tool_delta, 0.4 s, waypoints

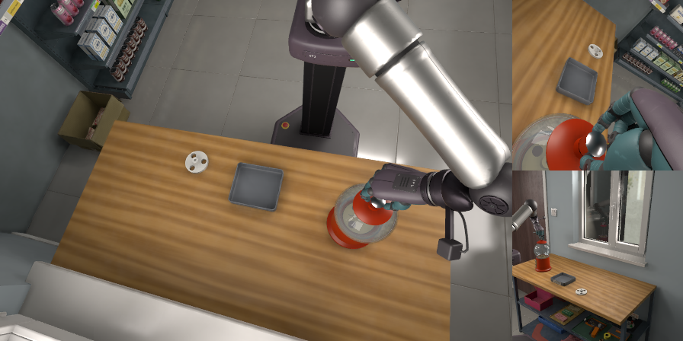R 186 619 143, 0 100 0, -90 0 44, 16, tips 15 25 124, 15 68 126, 7 43 74, -10 40 66, -21 39 59. Base. Camera 939, -13 93 35, 99 14 0

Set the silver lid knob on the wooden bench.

R500501500500500464484t500509498i501490498m500500498r500500498l500500498
